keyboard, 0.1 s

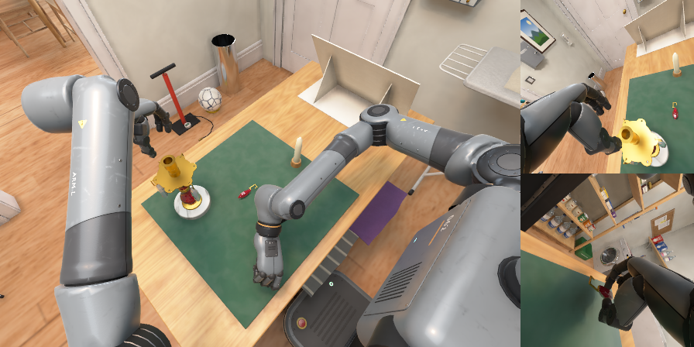R -15 711 121, -35 89 -28, 23 -21 -95, 6, tips 17 29 107, 25 59 109, 6 44 69, -13 41 61. L -248 423 366, 0 100 1, -15 1 -99, 57, tips 17 -10 123, 27 -83 125, 6 -83 124, -13 -40 67. Camera 762, -3 84 54, 100 3 0

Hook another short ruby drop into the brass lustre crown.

R> a7 r5 w20 k2 e8 l3 x2
